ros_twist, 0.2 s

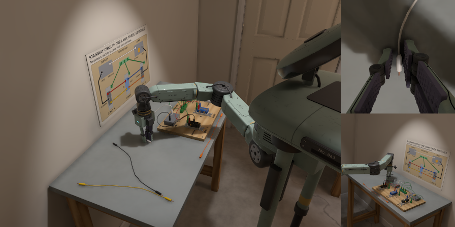R 746 220 18, 0 0 -100, 16 -99 0, 17. Base. Camera -180 715 823, 69 -48 -54, -58 -81 -2

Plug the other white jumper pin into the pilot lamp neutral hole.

twist: {linear: {x: -0.002, y: 0.000, z: -0.004}, angular: {x: 0.00, y: 0.00, z: 0.00}}
gripper: {position: 0.017}
cmd_vel: {linear: {x: 0.000, y: 0.000}, angular: {z: 0.00}}
